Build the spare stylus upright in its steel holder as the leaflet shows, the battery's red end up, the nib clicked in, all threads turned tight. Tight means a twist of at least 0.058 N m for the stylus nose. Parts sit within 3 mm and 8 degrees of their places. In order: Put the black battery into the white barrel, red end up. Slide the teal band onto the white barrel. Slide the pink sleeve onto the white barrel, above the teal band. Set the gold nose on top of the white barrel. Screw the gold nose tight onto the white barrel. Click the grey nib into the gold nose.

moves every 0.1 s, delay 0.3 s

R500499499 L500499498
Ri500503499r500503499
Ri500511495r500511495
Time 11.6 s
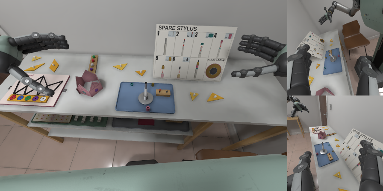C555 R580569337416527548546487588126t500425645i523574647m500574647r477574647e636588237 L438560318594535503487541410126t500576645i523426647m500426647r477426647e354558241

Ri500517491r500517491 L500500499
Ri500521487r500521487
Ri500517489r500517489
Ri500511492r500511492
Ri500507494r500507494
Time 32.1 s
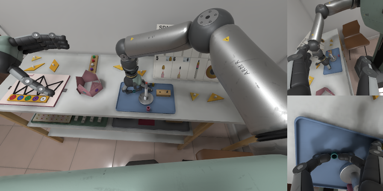C555 R487650361505600502596495528015t500481627i523595635m500514627r477596635e541542328 L439560318594535503487541410126t500576645i523426647m500426647r477426647e355558241

Rt500504499i500495504m500495499
Rt500504499i500494504m500494499
Ri500496503
Rt500505498m500494498
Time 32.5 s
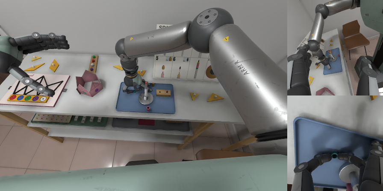C555 R487650361506600502596494528012t500483628i523593637m500513628r477592638e540542328 L438560318594535503487541410126t500576645i523426647m500426647r477426647e354558241

Rm500494497
R499501498m500493497
hold
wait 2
R498494498
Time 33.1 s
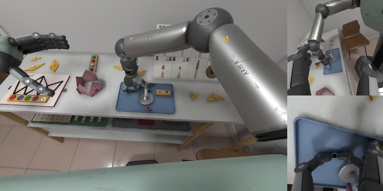C555 R487649361506600502596494528011t500483628i523592638m500513629r477591639e540542328 L438560318594535503487541410126t500576645i523426647m500426647r477426647e354558241

R498485498
R500473498
R502462498
R504456498
R504452497
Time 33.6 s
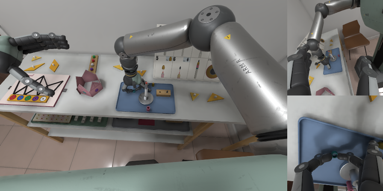C555 R486647360505600502596495528011t500484628i523590640m500512629r477586642e541540327 L438560318594535503487541410126t500576645i523426647m500426647r477426647e355558241

R506452495
R509453492
R514457488e516467490
R520462484e520466488
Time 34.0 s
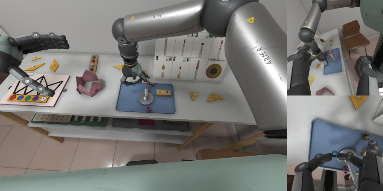C555 R487629360504600502596495528011t500484628i523589640m500512629r477585642e545528326 L439560318594535503487541410126t500576645i523426647m500426647r477426647e354558241

R528473478e530475490
R532486474
R527501478
R517510486
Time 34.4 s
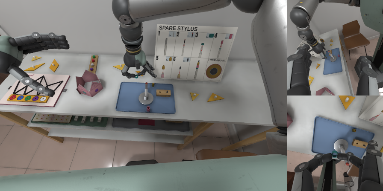C555 R493610355504600502596495528011t500484628i523589640m500512629r477585642e554514322 L439560318594535503487541410126t500576645i523426647m500426647r477426647e355558241

R508511493
R503506497
R501502499
hold
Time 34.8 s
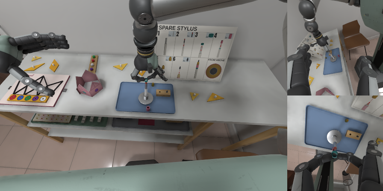C555 R503609347504600502596496528011t500484628i523589640m500512629r477585642e566511321 L438560318594535503487541410126t500576645i523426647m500426647r477426647e354558241

hold
hold
hold
hold
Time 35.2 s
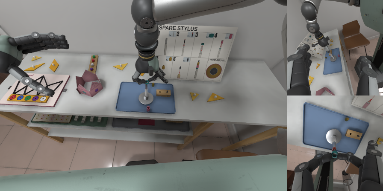C555 R504611346504600501596495528011t500484628i523589640m500512629r477585642e567512321 L438560318594535503487541410126t500576645i523426647m500426647r477426647e354558241

hold
R501500500500500502500
R501500502499500505500
R501500503498500507500
R501500504498500507500
R500501503498500505500
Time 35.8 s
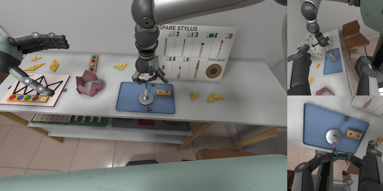C555 R504611347502600501596497528011t500484628i523589640m500512629r477585642e569513321 L438560318594535503487541410126t500576645i523426647m500426647r477426647e355558241

R500503501
R500505499500500501500
R501505499
R502505499
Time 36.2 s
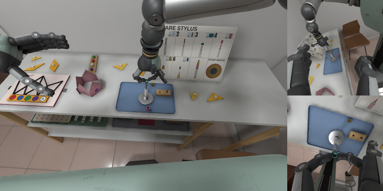C555 R503611348494600498596506528011t500484628i523589640m500512629r477585642e573515321 L438560318594535503487541410126t500576645i523426647m500426647r477426647e354558241

R502505499
R501505499
R500505499
R500505499
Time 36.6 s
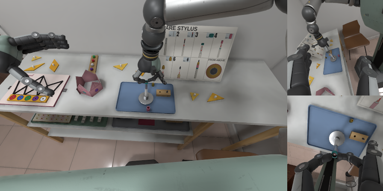C555 R503613348494600498596507528011t500484628i523589640m500512629r477585642e573516322 L438560318594535503487541410126t500576645i523426647m500426647r477426647e354558241

R501504499t500506498m500492496
R501504499
R501505499
R501505499
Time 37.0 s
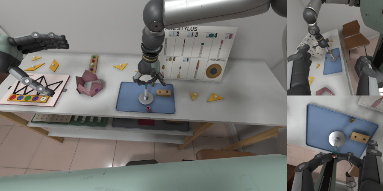C555 R503616348494600498596506528011t500484628i523589640m500512629r477585642e573518322 L438560318594535503487541410126t500576645i523426647m500426647r477426647e354558241

R501506499
R501506499
R501505499
R501505499
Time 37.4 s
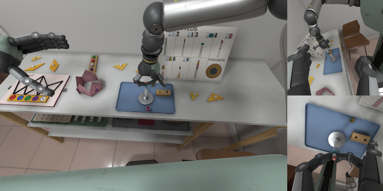C555 R503618348494600498596507528010t500484629i523589640m500512629r477585642e573519323 L438560318594535503487541410126t500576645i523426647m500426647r477426647e354558241

R501505499
R501505499
R501505499
R501504499
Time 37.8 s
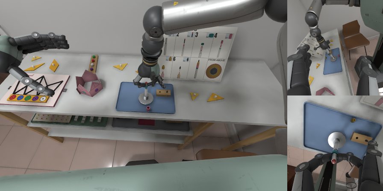C555 R503621348494600498596507528010t500484629i523589640m500512629r477585642e572521324 L438560318594535503487541410126t500576645i523426647m500426647r477426647e354558241

hold
hold
hold
R501500499t500503499m500496498r500502499
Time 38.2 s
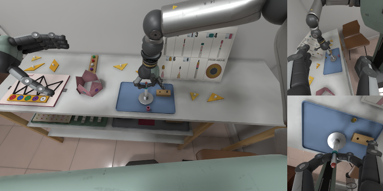C555 R503623348494600498596506528010t500484629i523589640m500512629r477585642e572522324 L438560318594535503487541410126t500576645i523426647m500426647r477426647e354558241

R501501499t500499500m500499500r500501500
Rm500501500
R501499499
R501491499t500499500m500502500r500499500
R501481499t500498500i500501499m500502500r500500501
R501468499t500495500i500507495m500506501r500509494
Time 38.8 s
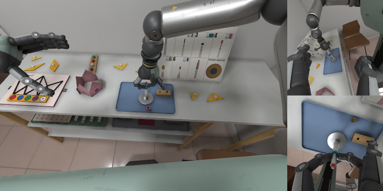C555 R503623348494600498596507528011t500483629i523589640m500512629r477585642e572522324 L438560318594535503487541410126t500576645i523426647m500426647r477426647e354558241

R502463497501499500500t500493500i500506496m500508501r500512492
R503483490503493500500i500511491m500507501r500511492
R505509483506487500500r500506495e506497498
R505521482507485501500i500507494r500504496
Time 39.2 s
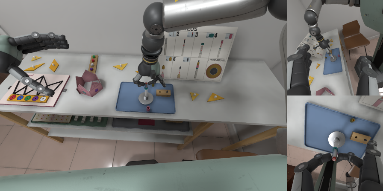C555 R503614348493600499596507528018t500481629i523591639m500516630r477589640e574516321 L438560318594535503487541410126t500576645i523426647m500426647r477426647e354558241

R504522484508485502500i500505496m500501500r500506495
R504521485508485502500r500506495
R504520486507485502500
R504520486507484503500
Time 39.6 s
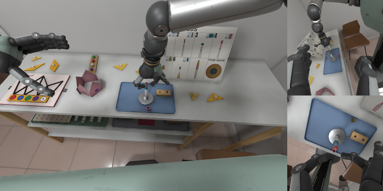C555 R505617342493600506589504546028t500476629i523600631m500522631r477597634e577517321 L438560318594535503487541410126t500576645i523426647m500426647r477426647e354558241

R504521486507484504500r500501499
R504522486507485504500r500502498
R504522485507486504500
R504521485505488503500
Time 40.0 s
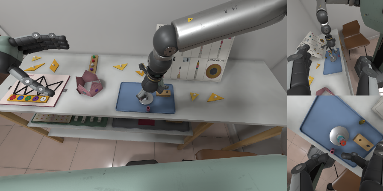C555 R506625337488598514577501564029t500476629i523602629m500522631r477601631e580520322 L438560318594535503487541410126t500576645i523426647m500426647r477426647e354558241

R503519487504491503500
R502514493502495502500e503509501
R501507497e499504501
R501502499
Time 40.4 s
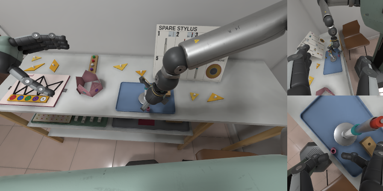C555 R507635331479596519562498579029t500476629i523602629m500522631r477601631e585527322 L438560318594535503487541410126t500576645i523426647m500426647r477426647e354558241

hold
hold
hold
hold
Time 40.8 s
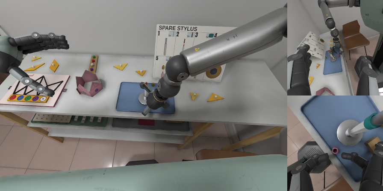C555 R507639330477595519558498581029t500476629i523602629m500522631r477601631e586529323 L438560318594535503487541410126t500576645i523426647m500426647r477426647e354558241

R499504502
R497510504
R497514503
R499514501t500502500m500498500r500502498
R501511500t500502499m500497499
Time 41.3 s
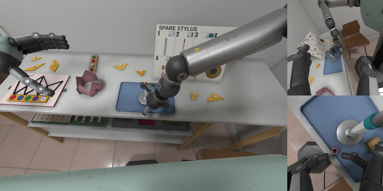C555 R507640330477595519558498581029t500476629i523602629m500522631r477601631e586530323 L438560318594535503487541410126t500576645i523426647m500426647r477426647e354558241

R501508498t500501500m500499500
Rt500501499m500498499r500502498
R501500499t500503499i500498502m500495498r500500499
Rt500502500i500500499m500498500r500503497
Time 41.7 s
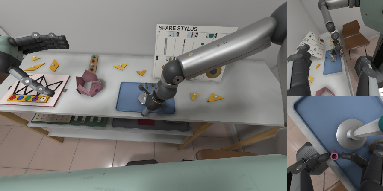C555 R506646331477595519558498581026t500477629i523602629m500521630r477600631e584535324 L438560318594535503487541410126t500576645i523426647m500426647r477426647e354558241

Rt500504500m500496501
Rt500504501m500497502
Rm500496501
Rt500504500m500495500
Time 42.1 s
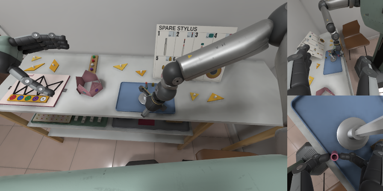C555 R506647331477595519558498581021t500479628i523601631m500518629r477598633e584535325 L438560318594535503487541410126t500576645i523426647m500426647r477426647e354558241

Rt500499500m500499500
Rt500501499i500503497m500497498r500503498
Rt500503497i500501499m500494496r500499500
Rt500505497i500497502m500492495r500496503
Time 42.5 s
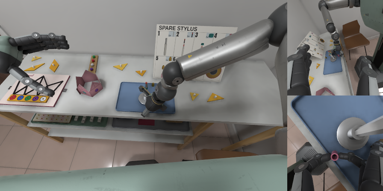C555 R506647331477595519558498581015t500482629i523598633m500515631r477599632e584535325 L438560318594535503487541410126t500576645i523426647m500426647r477426647e354558241

Ri500495504r500494505
Rt500505498i500495503m500493497r500494505
Ri500497502r500494505
Rr500493505
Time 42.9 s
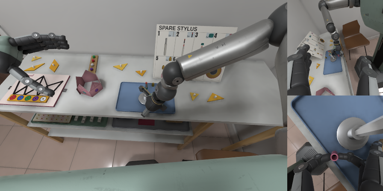C555 R506647331477595519558498581013t500482628i523594636m500513630r477598633e584535325 L438560318594535503487541410126t500576645i523426647m500426647r477426647e354558241

R501498499i500501500
R501491499
R501481499
R501467500500503500500i500499500r500498501
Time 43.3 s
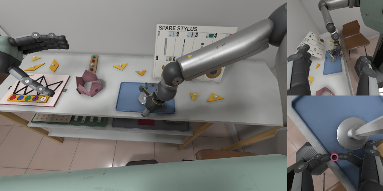C555 R506647331477595519558498581013t500483628i523587641m500513630r477591639e584535325 L438560318594535503487541410126t500576645i523426647m500426647r477426647e354558241

R501456501500506500500i500497501
R500450503500509500500i500496502r500498501e500462488
R500449507500510500500i500495503r500497502e499464487
R499451516500511500500i500494503r500497502e500469487
